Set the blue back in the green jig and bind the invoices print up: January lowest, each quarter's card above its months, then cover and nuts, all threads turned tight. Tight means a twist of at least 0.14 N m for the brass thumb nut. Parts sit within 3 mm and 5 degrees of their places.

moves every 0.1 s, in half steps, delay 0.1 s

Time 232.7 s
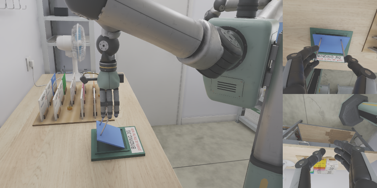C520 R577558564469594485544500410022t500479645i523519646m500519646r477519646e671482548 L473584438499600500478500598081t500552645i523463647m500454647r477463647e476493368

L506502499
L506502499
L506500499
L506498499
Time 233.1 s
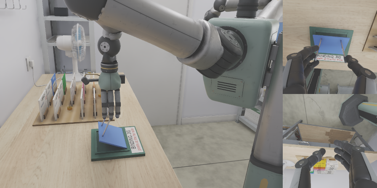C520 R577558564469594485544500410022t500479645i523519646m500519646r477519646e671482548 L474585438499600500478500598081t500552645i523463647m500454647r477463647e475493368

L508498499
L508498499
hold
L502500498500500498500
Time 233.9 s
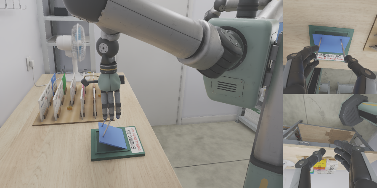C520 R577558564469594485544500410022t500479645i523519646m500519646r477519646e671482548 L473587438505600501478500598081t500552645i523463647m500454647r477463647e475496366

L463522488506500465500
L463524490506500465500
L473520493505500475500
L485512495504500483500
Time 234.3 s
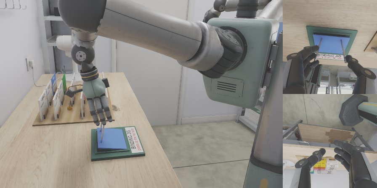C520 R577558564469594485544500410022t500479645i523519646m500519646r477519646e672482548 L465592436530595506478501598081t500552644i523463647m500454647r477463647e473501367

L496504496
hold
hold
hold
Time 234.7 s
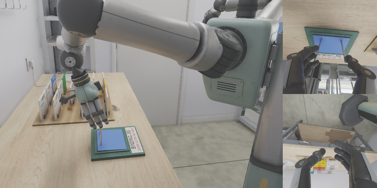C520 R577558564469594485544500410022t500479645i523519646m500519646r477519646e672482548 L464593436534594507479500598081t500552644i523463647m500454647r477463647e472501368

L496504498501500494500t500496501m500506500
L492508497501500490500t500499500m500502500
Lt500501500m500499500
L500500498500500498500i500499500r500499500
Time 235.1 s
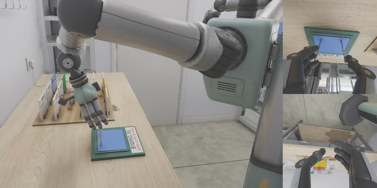C520 R577558564469594485544500410022t500479645i523519646m500519646r477519646e672482548 L463594435538592508479501598082t500553645i523463647m500453647r477463647e472502369

Lt500501500i500498500m500499500r500498500
Lt500502500m500499500
Lt500504500i500496500m500497500r500496500
L502496500t500506500i500491500m500493500r500491500
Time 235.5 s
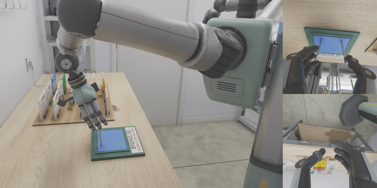C520 R577558564469594485544500410022t500479645i523519646m500519646r477519646e672482548 L463594435539592508479501598085t500554645i523461647m500452647r477461647e471502370

L502478500t500507500i500485500m500490500r500485500
L502456500t500510500i500483500m500489500r500483500
L502440504i500484500m500488500r500484500e510470501
L505434512500498502500t500510500i500486500m500489500r500486500e509466509
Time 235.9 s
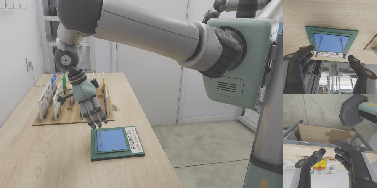C520 R577558564469594485544500410022t500479645i523519646m500519646r477519646e672482548 L463588436539592508478501598104t500562645i523446647m500441647r477446647e473499369

L510452537496496504500t500511500i500489500m500491500r500489500
L517478569495494509500t500511500i500490500m500492500r500490500
L522494598495494513500t500506500
L526494614496492517500t500502500m500498500
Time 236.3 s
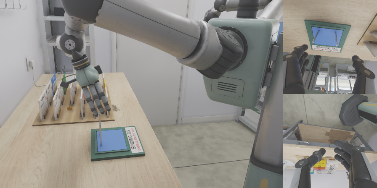C520 R577558564469594485544500410023t500479645i523519646m500519646r477519646e671482548 L465580446534594507475502597126t500575645i523431647m500429647r477431647e471494379

L530492617494490517500t500498500m500501500
L533492619494490517500t500497500e500476611
L531492619496490519500t500498500e508478616
L529492620498490518500e517484619
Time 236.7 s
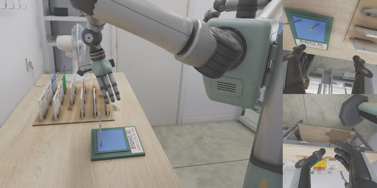C520 R577558564469594485544500410023t500479645i523519646m500519646r477519646e672482548 L470578473522598503468504595126t500573645i523429647m500429647r477429647e471489402

L528492616498490518500
L528492618498490518500
L528494616498490516500
L525494606498490516500
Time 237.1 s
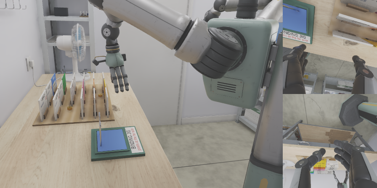C520 R577558564469594485544500410023t500479645i523519646m500519646r477519646e672482548 L476577499509600501461502592126t500572645i523429647m500429647r477429647e478488429

L521494580499492514500
L513496551499494510500e540490558
L504496520e527486531
L500496504e515488510
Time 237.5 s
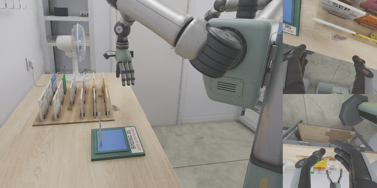C520 R578558564469594485544500410023t500479645i523519646m500519646r477519646e672482548 L479576515500600499455501589126t500572645i523429647m500429647r477429647e486486443

hold
hold
hold
hold
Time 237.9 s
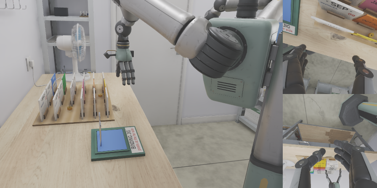C520 R577558564469594485544500410023t500479645i523519646m500519646r477519646e672482548 L479576515500600500455500589126t500572645i523429647m500429647r477429647e487485443

hold
B500498504
B500494511
B501489519
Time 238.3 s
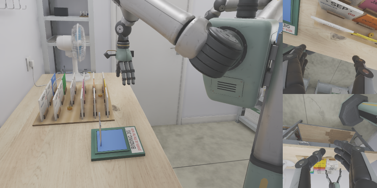C520 R577558564469594485545500411023t500479645i523519646m500519646r477519646e671482550 L479576515500600500455500589126t500572645i523429647m500429647r477429647e487485442

B502485526
B502481533
B502477540
B503474547
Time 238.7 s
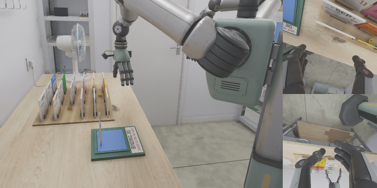C520 R569558569471594482552500415023t500479645i523519646m500519646r477519646e663482564 L476576511500600500447500585126t500572645i523429647m500429647r477429647e491485439

B504470554
B504466560
B504464565
B505461570
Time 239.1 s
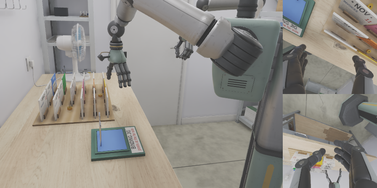C520 R554558574474594477566500425023t500479645i523519646m500519646r477519646e646482587 L471576502500600500434500575126t500572645i523429647m500429647r477429647e498485433

B506458574
B506457576
B506456579
B507455581
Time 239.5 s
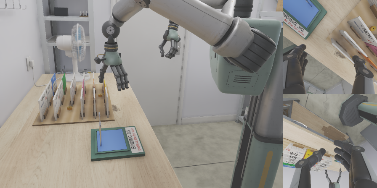C520 R531558578480594472581500442023t500479645i523519646m500519646r477519646e617482611 L467576489500600500418500558126t500572645i523429647m500429647r477429647e510485428

B507455582
B507454582
B507453584
B507453584
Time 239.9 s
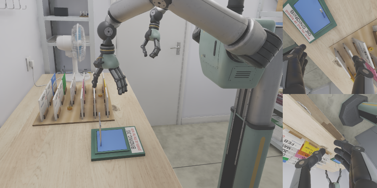C520 R506558575488594468593500464023t500479645i523519646m500519646r477519646e581482630 L467576473500600500407500536126t500572645i523429647m500429647r477429647e523485425

B506456579
B506457577
B506458575
L504498496 B505461570
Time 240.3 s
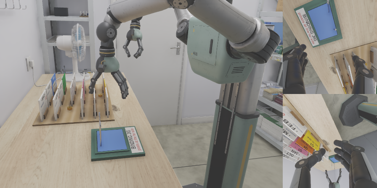C520 R483558568496594466599500487023t500479645i523519646m500519646r477519646e544482638 L470576459500600500401500512126t500572645i523429647m500429647r477429647e536485425

B505463567
B505465562
B504468557
B503472550
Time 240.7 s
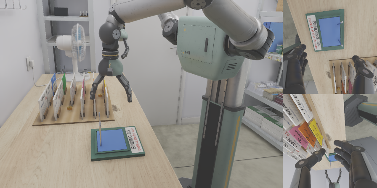C520 R466558557503594466600500507023t500479645i523519646m500519646r477519646e513482638 L475576448500600500400500492126t500572645i523429647m500429647r477429647e546485428

B502476543
B502479537
B502484530
B501488522
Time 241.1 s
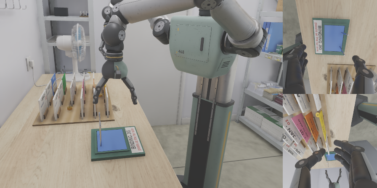C520 R457558549507594467598500520023t500479645i523519646m500519646r477519646e495482636 L479576441500600500402500480126t500572645i523429647m500429647r477429647e551485430

B501492514
hold
hold
hold
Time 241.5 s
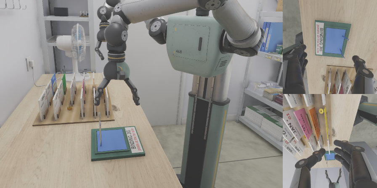C520 R454558547508594467597500523023t500479645i523519646m500519646r477519646e491482635 L480576440500600500403500476126t500572645i523429647m500429647r477429647e552485431

hold
hold
hold
R484506502
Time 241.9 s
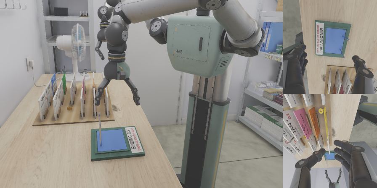C520 R455558547508594467597500523023t500479645i523519646m500519646r477519646e491482635 L480576440500600500403500477126t500572645i523429647m500429647r477429647e552485431

R464514502
R432526503
R402536506
R384546508
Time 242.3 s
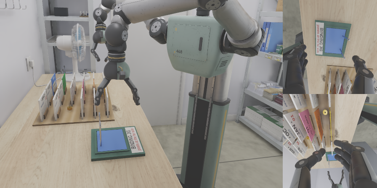C520 R443562547508594467597500523023t500479645i523519646m500519646r477519646e482483630 L480576440500600500403500477126t500572645i523429647m500429647r477429647e552485431

R380550509500502502500
R384558508
R394564507
R414560507
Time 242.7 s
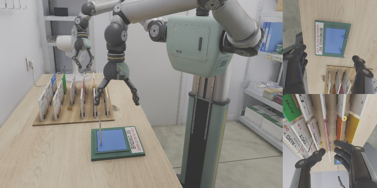C520 R417574548509594467597499523023t500479645i523519646m500519646r477519646e467487618 L480576440500600500403500477126t500572645i523429647m500429647r477429647e552485431

R438548504
R466528504
R490510501500502502500
hold
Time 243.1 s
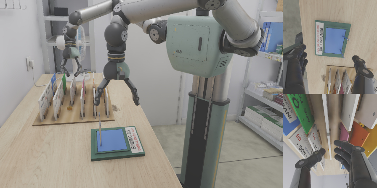C520 R405584549508594467597499523023t500479645i523519646m500519646r477519646e462490613 L480576440500600500403500477126t500572645i523429647m500429647r477429647e553485431

R504498500
hold
hold
R504508500
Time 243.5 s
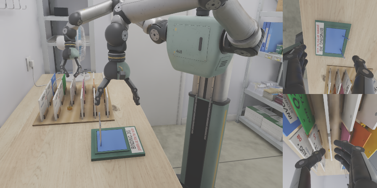C520 R405584549508594467598500522023t500479645i523519646m500519646r477519646e462490613 L480576440500600500403500477126t500572645i523429647m500429647r477429647e552485431

R506520499
R508536501
R506546501
R504542500
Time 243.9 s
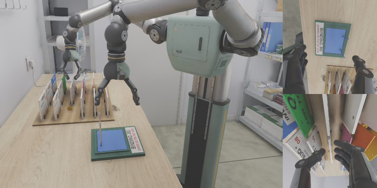C520 R405590549508594467598500522023t500479645i523519646m500519646r477519646e460493613 L480576440500600500403500477126t500572645i523429647m500429647r477429647e552485431

R502528500
R504510500
hold
R504496502
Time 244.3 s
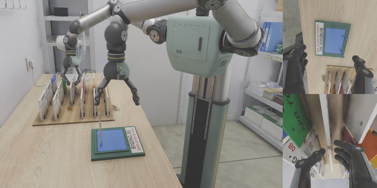C520 R405596549508594467598500522023t500479645i523519646m500519646r477519646e459495612 L480576440500600500403500477126t500572645i523429647m500429647r477429647e553485431

hold
hold
hold
Rt500503500i500497500m500497500r500497500
Rt500505500i500496500m500496500r500496500
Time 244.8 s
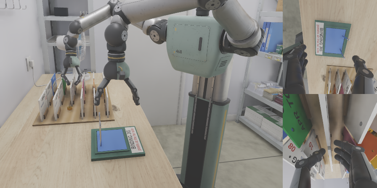C520 R405596549508594467598500522022t500479645i523519646m500519646r477519646e459495612 L480576440500600500403500477126t500572645i523429647m500429647r477429647e552485431

Ri500496500
Rt500505500i500496500m500496500r500496500
Rt500505500i500496500m500496500r500496500
Ri500496500m500496500r500496500
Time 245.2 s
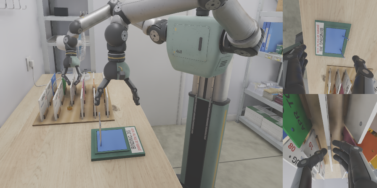C520 R405596549508594467598500522012t500485645i523514646m500514646r477514646e459495612 L480576440500600500403500477126t500572645i523429647m500429647r477429647e552485431

Rt500505500i500496500m500496500r500496500
Rt500505500i500496500m500496500r500496500
Ri500496500m500496500r500496500
Rt500500501i500495500m500496500r500496500
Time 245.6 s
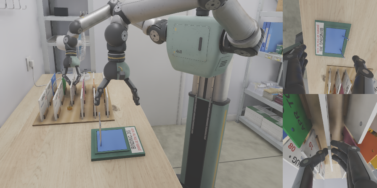C520 R405596549508594467598500522004t500489645i523510647m500510647r477510647e459495612 L480576440500600500403500477126t500572645i523429647m500429647r477429647e552485431

Rt500502499i500499500m500499500r500499500
Rt500507497i500498499m500498499r500498499
Rt500511495i500497498m500497498r500497498
Rt500511495i500496498m500496498r500496498
Rt500511495i500495498m500495498r500495498
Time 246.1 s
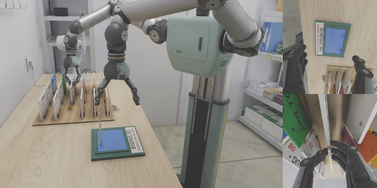C520 R405596549508594467598500522002t500490645i523509646m500510646r477510646e459495612 L480576440500600500403500477126t500572645i523429647m500429647r477429647e552485431

Rr500494498
Ri500494498
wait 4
R504496500
hold
hold
hold
R504474500 L498492516499502508500
R504448500 L490484537496506519500
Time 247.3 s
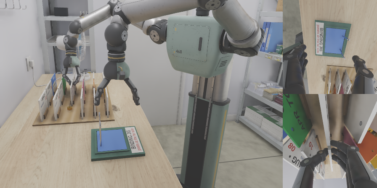C520 R405594549508594467598500522002t500490645i523509646m500510646r477510647e459494613 L479576441498600499403498477126t500572645i523429647m500429647r477429647e553485430

R506412499 L481472566493514533500
R510386501500498500500 L471460591491518547500
R523382504 L467456608488520556500
R532400503500500498500 L463456610488520558500
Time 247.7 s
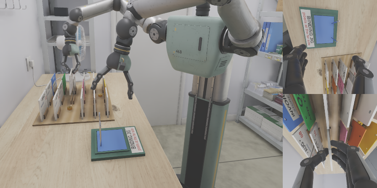C520 R407572549507594467597500523002t500490645i523509646m500510646r477510647e466485614 L472568459467594493406466490126t500572645i523429647m500429647r477429647e558481428

R537436488499502490500 L456458613488522558500e490484523
R539468466496504480500 L451464612488522558500e476488535
R547484435494506464500 L445472604490520555500e464502540
R557484408493510450500 L443480592491520549500e456512541
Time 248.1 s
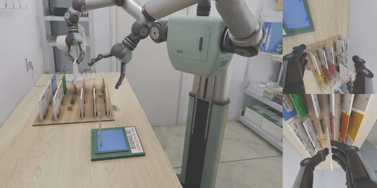C520 R416563542520591464597486520002t500490645i523509646m500510646r477510647e466481611 L460560483430571493428431509126t500572645i523429647m500429647r477429647e554478435

R565484393492512445500 L456490563494514535500
R571484390490512443500 L474494535496508523500
R572484396488512445500 L492498515
R568484402488512447500 L501498506498502504500
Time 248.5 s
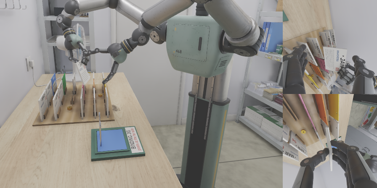C520 R431560518552574457585448513002t500490644i523509647m500510646r477510647e456487601 L452559492418558496442420516126t500572645i523429647m500429647r477429647e548480440

R549488429492508461500
R531492454493506475500
R516494478495504486500
hold
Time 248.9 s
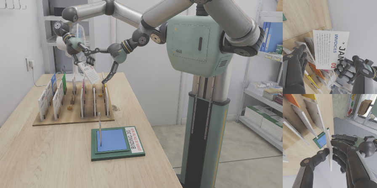C520 R439558507564560453572432512002t500491644i523509647m500510646r477510647e452494599 L452559492418557497443420517126t500572645i523429647m500429647r477429647e548480440

R504496500
hold
hold
hold
Rt500509496
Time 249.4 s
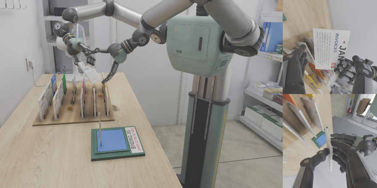C520 R439558507564560452572432512002t500490644i523509647m500510646r477510647e452495599 L452559492418557496443420517126t500572645i523429647m500429647r477429647e548481440

L504498500
R504500500
hold
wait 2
L496504496t500497500i500503500m500503500r500502500
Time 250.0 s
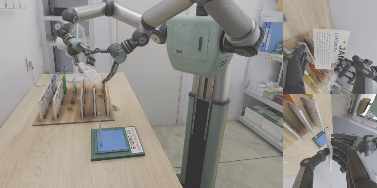C520 R439558507564560452572432512002t500490644i523509647m500510646r477510647e452495599 L452559492418557496443420517126t500572645i523429647m500429647r477429647e548481440

L485510495t500495500i500504500m500504500r500504500
L475518495m500504500
L470520497t500496500i500504500m500504500r500503500
L480514500t500497500i500504500m500504500r500503500
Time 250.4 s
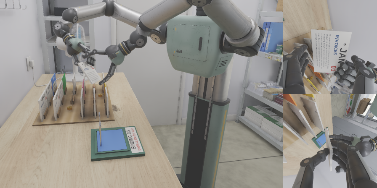C520 R439558507564560452572432512002t500490644i523509647m500510646r477510647e452495599 L448562491418557496443420517117t500568645i523433647m500434647r477433647e545484440

L492506501t500497500m500504500r500503500
L502500500i500503499m500503499r500503499
L504498500t500497499i500503499m500503499r500503499
Lt500497500i500504500m500504500r500503500
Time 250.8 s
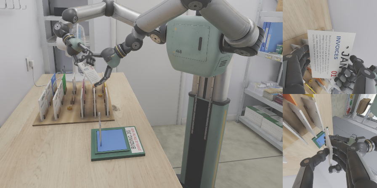C520 R439558507564560452572432512002t500490644i523509647m500510646r477510647e452495599 L445563491418557496443420517109t500565645i523438647m500439647r477437647e544485441

Lt500497500i500505500m500505500r500504500
Lt500497500i500505500m500505500r500505500
Lt500497500i500505500m500501500
Lt500501500i500499500m500499500r500504500
